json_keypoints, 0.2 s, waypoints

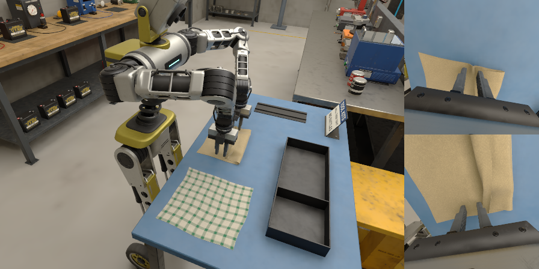R 308 33 18, 0 0 -100, 100 2 0, 24. L 307 246 16, 0 0 -100, 100 2 0, 24. Base. Camera 543 -762 719, -30 74 -60, 91 40 4
{"right": {"points": [308.0, 32.9, 138.0, 285.8, 32.9, 18.0, 330.0, 33.7, 18.0]}, "left": {"points": [306.2, 246.1, 136.4, 328.7, 246.0, 16.5, 284.8, 245.3, 16.3]}, "base": [0.0, 0.0, 0.000]}

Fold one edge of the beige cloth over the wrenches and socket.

{"right": {"points": [283.0, 33.2, 161.9, 260.9, 32.9, 41.9, 305.1, 33.7, 41.9]}, "left": {"points": [286.3, 244.9, 152.4, 308.3, 245.7, 32.4, 264.4, 245.0, 32.4]}}
